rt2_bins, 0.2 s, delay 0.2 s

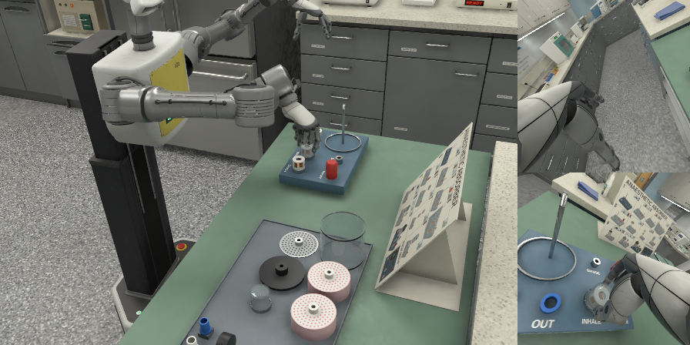R 539 74 86, -1 1 -100, 88 -48 -1, 27, tips 14 21 134, 17 80 136, 7 49 67, -11 46 60. L 444 540 275, -1 0 -100, -93 -36 1, 104, tips 9 10 133, 25 -112 135, 7 -113 135, -11 -113 131. Base. Camera 888 -1304 954, -29 77 -56, 95 31 -7

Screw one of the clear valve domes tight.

0 128 128 128 128 128 153 185 128 127 128 128 129 128 128 128 128 128 128 128 128 128 128 128 128 128 0 128 128 128 128 128 128 128 128 128 128 128 128 128 128 128
